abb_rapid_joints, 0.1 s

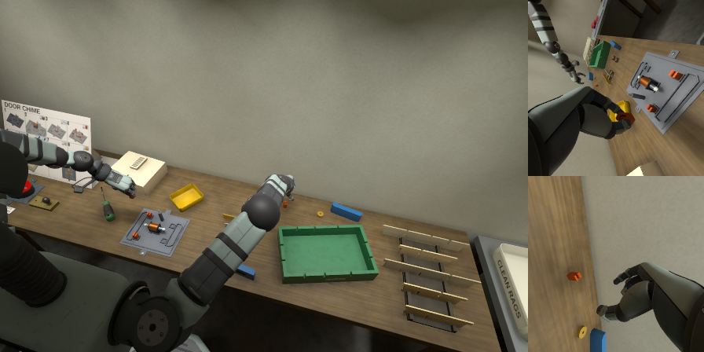R joints 115 27 19 67 16 -1 -66, 689 -378 124, 16 -44 -89, 94 35 0, 29, tips 12 12 104, 13 71 105, 5 37 62, -8 34 55. L joints 138 24 -6 108 -31 -25 -103, 485 201 148, 27 -4 -96, 1 100 -4, 5, tips 15 -26 105, 15 -49 106, 6 -38 53, -8 -36 47. Torso joints 781. Base. Camera -40 -421 972, 67 15 -72, 26 -96 5
T_ROB_R: MoveAbsJ [114.8,27.2,18.9,66.9,15.7,-0.9,-65.8], vmax, fine, tool0;
T_ROB_R: g_MoveTo 29.5;
T_ROB_R: Set_thumb [12.5,11.6,104.5];
T_ROB_R: Set_index [12.9,70.7,105.2];
T_ROB_R: Set_middle [5.4,36.6,62.2];
T_ROB_R: Set_ring [-8.2,33.7,55.4];
T_ROB_L: MoveAbsJ [138.4,24.2,-5.9,107.9,-31.3,-25.0,-102.6], vmax, fine, tool0;
T_ROB_L: g_MoveTo 4.9;
T_ROB_L: Set_thumb [14.6,-26.3,104.6];
T_ROB_L: Set_index [15.1,-49.3,106.2];
T_ROB_L: Set_middle [5.7,-38.2,52.7];
T_ROB_L: Set_ring [-8.3,-35.8,46.8];
Set_torso [781.0];
Set_base [0.0,0.0,0.0];

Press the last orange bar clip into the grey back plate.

T_ROB_R: MoveAbsJ [112.7,25.2,19.7,64.0,16.1,-1.7,-64.8], vmax, fine, tool0;
T_ROB_R: g_MoveTo 22.5;
T_ROB_R: Set_thumb [12.5,14.0,104.5];
T_ROB_R: Set_index [12.9,63.2,105.4];
T_ROB_R: Set_middle [5.2,36.2,62.5];
T_ROB_R: Set_ring [-8.3,33.8,55.1];
T_ROB_L: g_MoveTo 0.0;
T_ROB_L: Set_thumb [16.0,-39.5,100.5];
T_ROB_L: Set_index [15.2,-36.0,101.6];
T_ROB_L: Set_middle [5.7,-38.3,52.6];
T_ROB_L: Set_ring [-8.3,-35.4,47.2];
Set_base [-0.2,0.1,0.0];
